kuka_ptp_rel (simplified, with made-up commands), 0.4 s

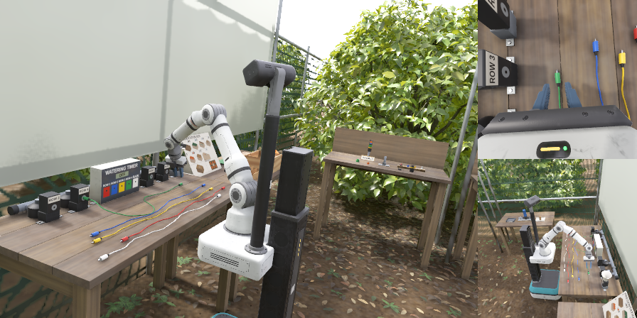R joints 19 35 92 -32 47 86, 615 -285 74, 4 -42 -90, -100 -9 0, 30. Torso joints 437. Base. Camera -535 1355 620, 42 -88 -21, -89 -45 11

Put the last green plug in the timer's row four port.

PTP_REL {A1 0.14, A2 0.27, A3 0.02, A4 0.06, A5 -0.24, A6 0.07}
